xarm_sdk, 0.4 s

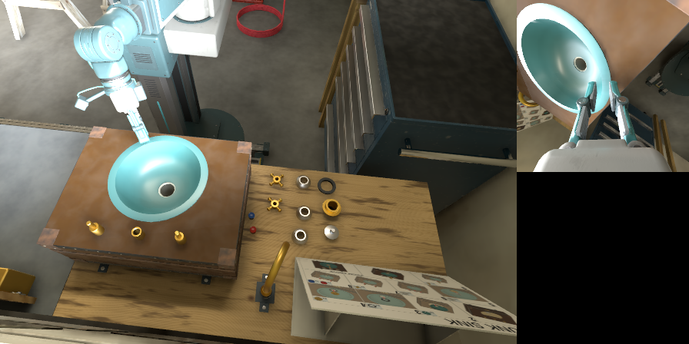R 29 -539 201, 20 -31 -93, -47 80 -37, 21. Camera 362 -970 823, -3 49 -87, 99 11 3
arm.set_servo_cartesian([29.3, -539.3, 201.3, -158.4, 0.8, -149.2])
arm.set_gripper_position(186)

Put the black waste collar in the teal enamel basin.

arm.set_servo_cartesian([99.5, -539.1, 238.7, -158.1, -4.1, -137.5])
arm.set_gripper_position(540)
